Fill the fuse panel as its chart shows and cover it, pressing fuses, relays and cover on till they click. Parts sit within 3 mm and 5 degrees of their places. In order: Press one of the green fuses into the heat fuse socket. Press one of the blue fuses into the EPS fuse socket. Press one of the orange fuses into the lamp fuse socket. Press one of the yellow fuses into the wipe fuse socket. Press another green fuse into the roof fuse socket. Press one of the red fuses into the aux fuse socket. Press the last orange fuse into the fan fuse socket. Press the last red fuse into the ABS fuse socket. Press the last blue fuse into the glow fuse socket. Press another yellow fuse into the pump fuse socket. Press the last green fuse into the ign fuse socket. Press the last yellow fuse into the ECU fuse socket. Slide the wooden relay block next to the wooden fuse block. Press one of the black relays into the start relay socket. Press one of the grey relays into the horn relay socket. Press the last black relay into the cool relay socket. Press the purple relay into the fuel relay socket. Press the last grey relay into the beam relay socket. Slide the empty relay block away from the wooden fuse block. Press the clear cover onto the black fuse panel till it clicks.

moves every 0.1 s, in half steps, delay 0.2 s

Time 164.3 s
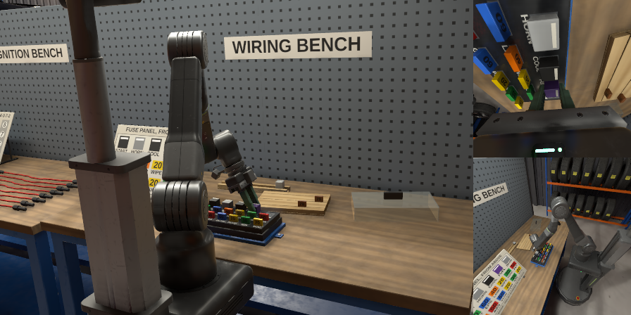C516 R506650621538590479548500588027e465520588

hold
hold
hold
R502488499
R501468497
R507458517502500504500
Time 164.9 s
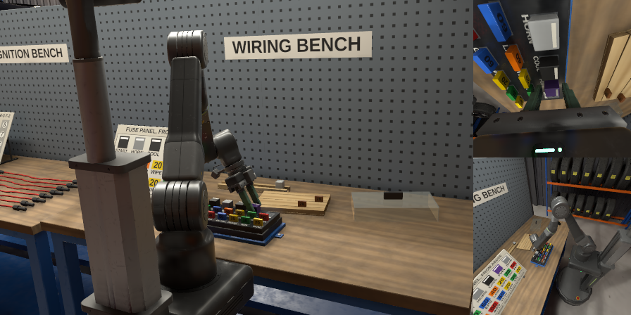C516 R506650621538590479548500588040e465519588

R518464553505498507500
R529480581506498510500
R533494595506498515500
R534502598509496516500
R534504598508496514500
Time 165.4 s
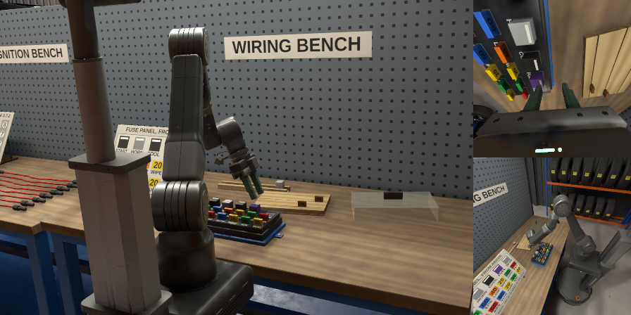C516 R509642632534592482547500588040e468518586

R534502596508498514503
R532502597508498514500
R533502599508496514500
R534502598509496516500
R534502596509496516500
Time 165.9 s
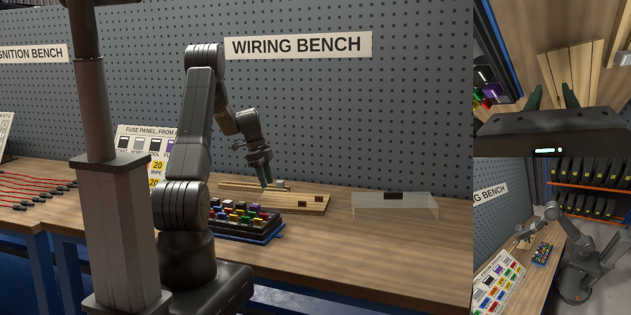C516 R519643660520597489545501590040e476531598

R534502596508496514500
R532506597508496514500
R532512597509498516500
R528520577508498514500
R517530545
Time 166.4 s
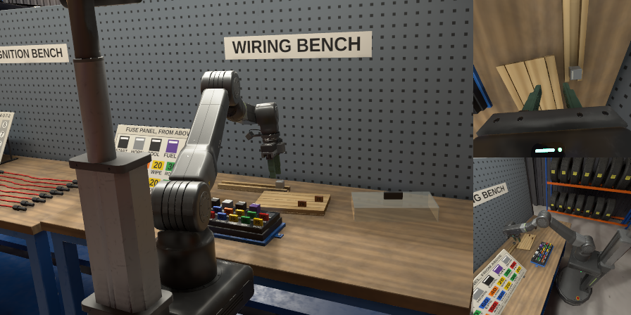C516 R528644688506600496541501591043e485552612

R508526518
R502512504
hold
hold
hold
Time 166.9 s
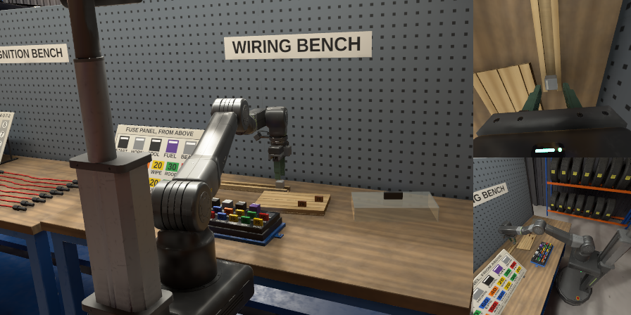C516 R532650700500600499540501592043e490571619

hold
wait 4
R499516498
R498532496
R498540496
R499532498502500499473
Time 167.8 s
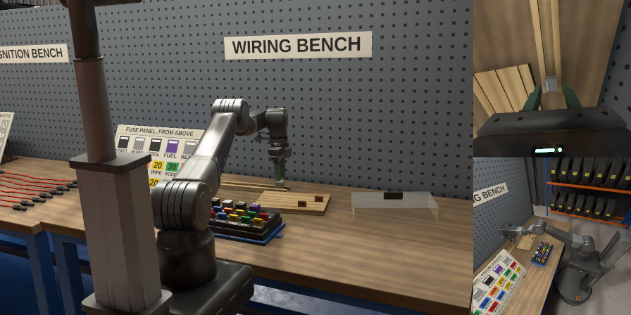C516 R532653700500600500540500592043e490571620

R499520498
hold
hold
hold
hold
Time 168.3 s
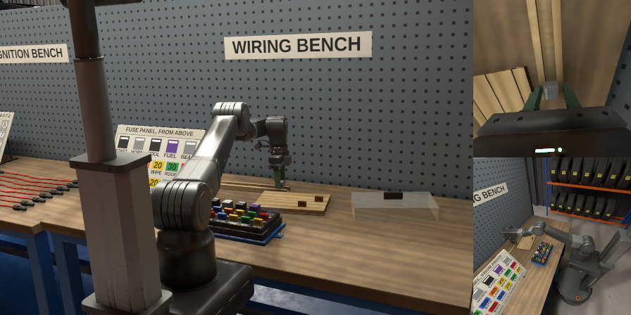C516 R532659700500600500540500592031e490574620

R498494496
R498476496
R500454496
R500430489
R497418482500498500500
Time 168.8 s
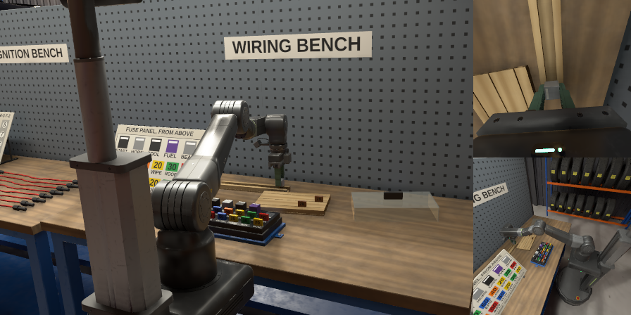C516 R532656700500600500540500592027e490573620

R496434474500490500500
R494464466498476501500
R494482459498454501500
R492490454500436500500
R489494442500426500500
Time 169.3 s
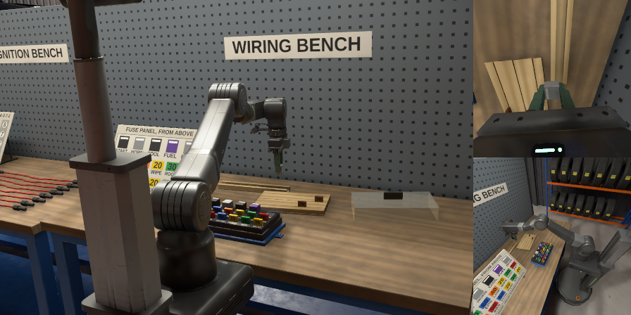C516 R531641693500600500527500596027e489559615

R487494432500424500500
R486496426500424500500
R486496426498424501500
R486496426498424501500
R486496426500426500500
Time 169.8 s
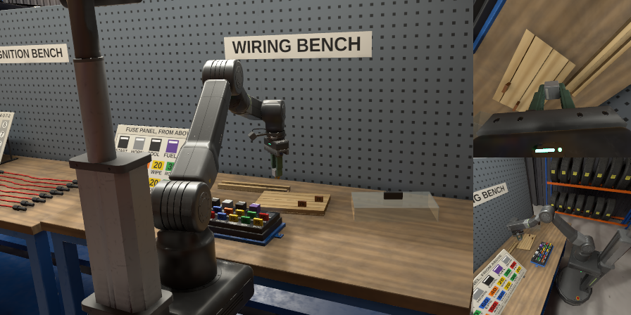C516 R527640676500600501457499590027e487541604

R486496426499426498500
R486498426497424499500
R487498427498424501500
R487496427500424500500
R486496426500424500500
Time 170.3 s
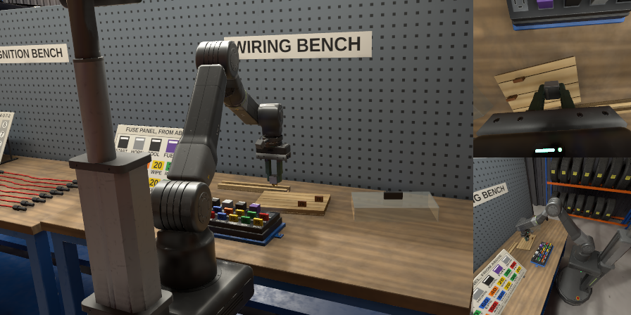C516 R524639656500600500408500539027e484527593

R486496426500424500500
R486498426498424501500
R486498426497424499500
R487496427499424498500
R485496428500424500500
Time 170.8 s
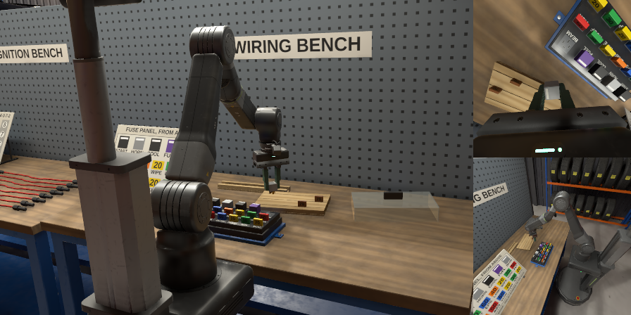C516 R520639636500600500405500468027e482517581

R487498438500426500500
R491502452500430500500
R493512457500452500500
R493522462498478501500
R494532476
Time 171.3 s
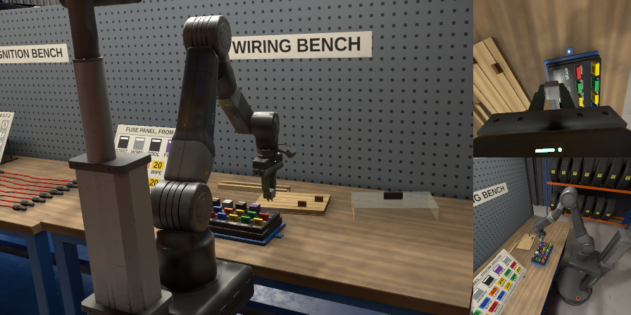C516 R517639619500600500447500415027e480511571

R498538490
R499526498
hold
R499500498502500499500
hold
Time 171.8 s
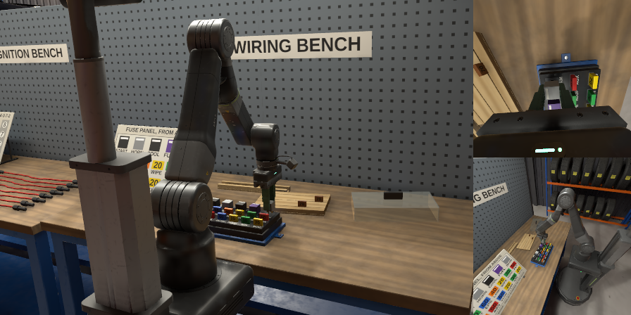C516 R516647615499600500452499412027e482513574

hold
R499502498
R499504498
R499506498
R499508498
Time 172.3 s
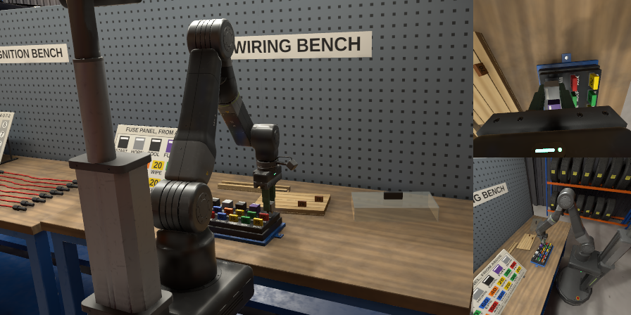C516 R516648615500600500452500412027e482513574

R499512498
R499516498
R499524498
R498532496
R498536496
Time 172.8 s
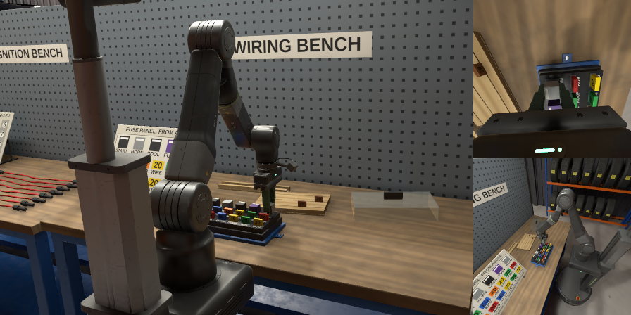C516 R516649616500600500452500412027e482514576

hold
R501514497
R501494497
R501492497
hold
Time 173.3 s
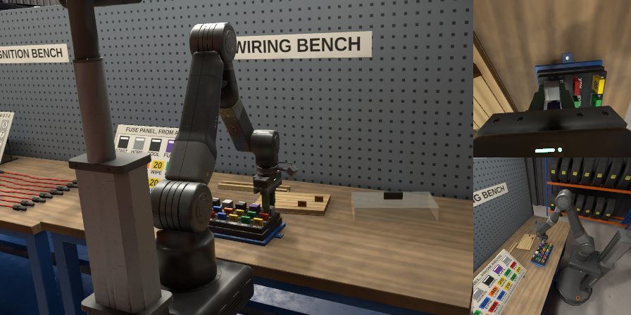C516 R516652615499600500452500412027e483515578

hold
R501500497
R501508497
R501512497
hold
R501506497
R501498497
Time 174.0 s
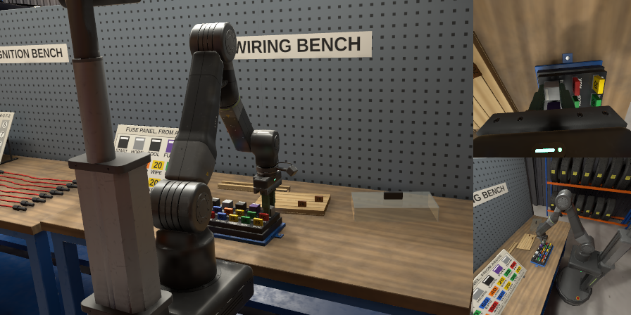C516 R516652615500600500452500412027e483515578

hold
hold
R501498497499500498513
hold
hold
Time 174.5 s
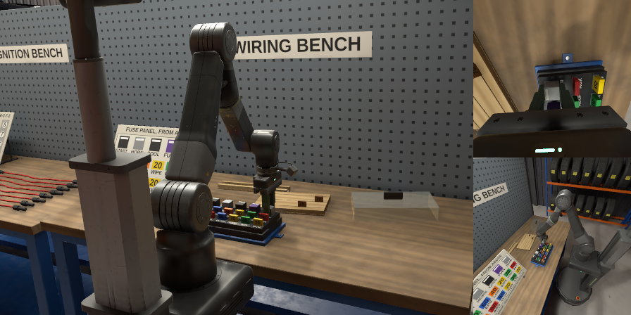C516 R516652615499600500452500412027e483515578

hold
hold
hold
R499494498
R499476498
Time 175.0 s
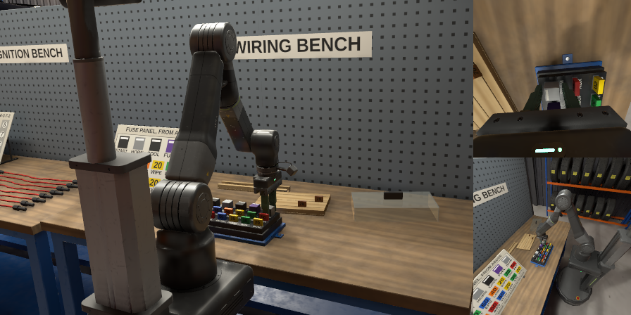C516 R516652615500600500452500412040e483515578

R500456500
R503454512500504500500
R504464524499514498503
R508478534496538495500
R508490536492562492504
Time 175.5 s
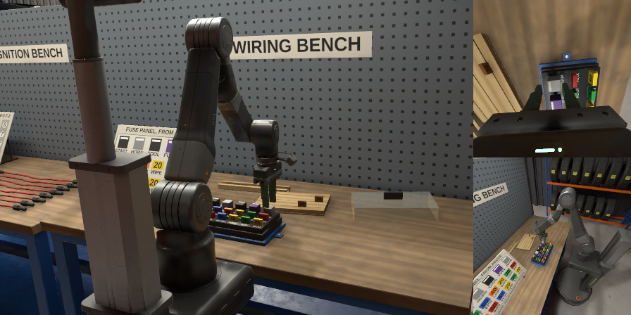C516 R517644617500600500449500414040e481512573

R509498542490572491500
R511500547490574491500
R510500550489576494500
R509500553490576496504
R509500553488576498500
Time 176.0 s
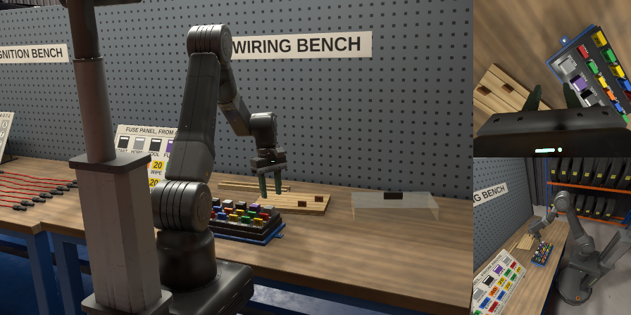C516 R519642629505599489409500459044e481516580

R509500553487576499500
R509500553487574501500
R505500554488574503503
R505498554489576505500
R506498556490576506500
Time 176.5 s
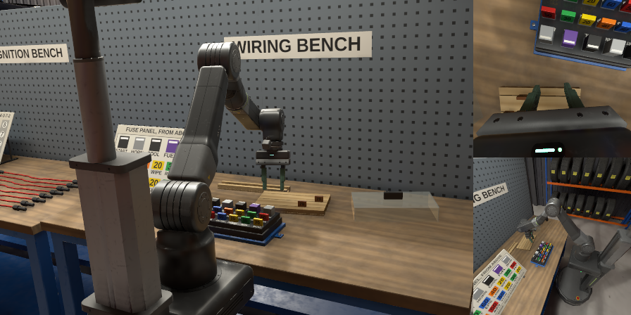C516 R522642645493597477405500530051e485529594

R505500559493574509500
R505500559493574509504
R503500555494576511500
R504500552495576513500
R504500550497570514500
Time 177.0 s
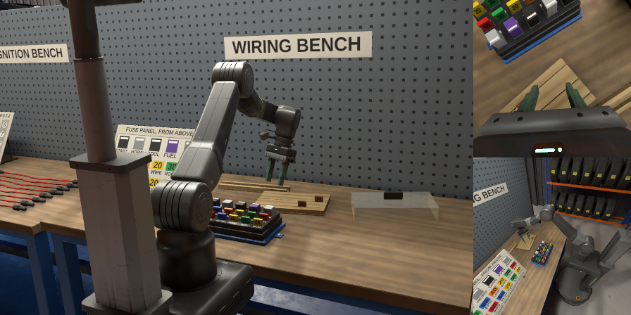C516 R523642661470594481448500586055e494543603

R506504550500564515500
R507508564500552522500
R510514580502542532504
R512524597507544543500
R513526599511548547505
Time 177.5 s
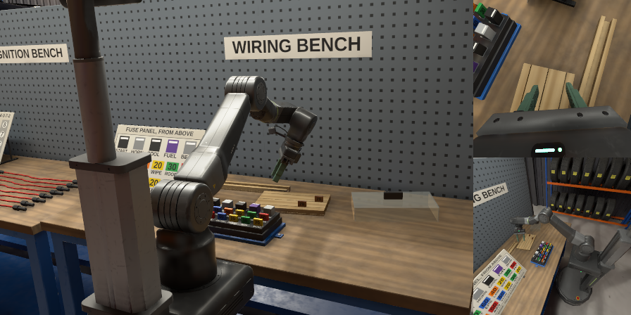C516 R525643678449586503505500600055e502553607

R512522582512540540500
R509514559512530530500
R504506531509516516500
R501500508504506505500
hold
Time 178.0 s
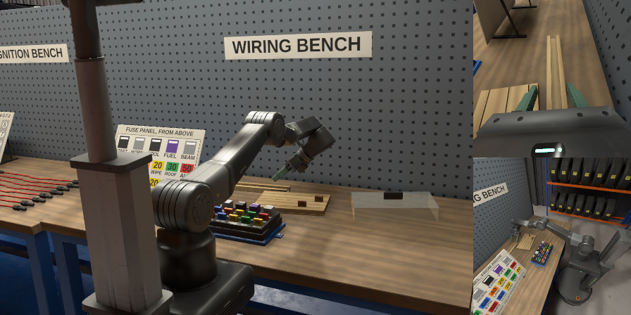C516 R528649700428563530539501592060e515581612

hold
hold
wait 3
R497498497
hold
hold
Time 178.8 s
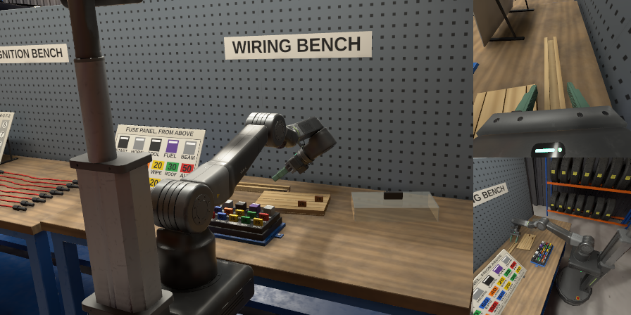C516 R529649700428562532540500592060e515582611

hold
hold
R497498499
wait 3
R505518496
R509536496
R510542498
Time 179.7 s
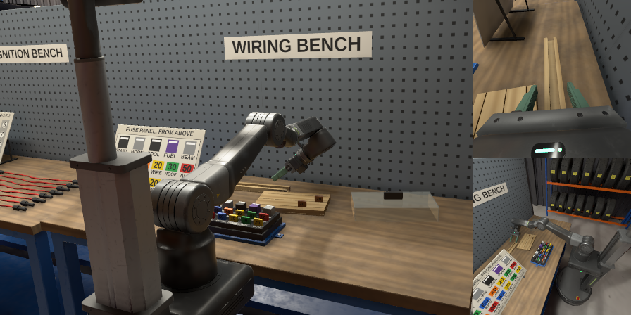C516 R528649700428562531540500592060e515582611

R507538497
R503534497
R499526498
R497514499
hold
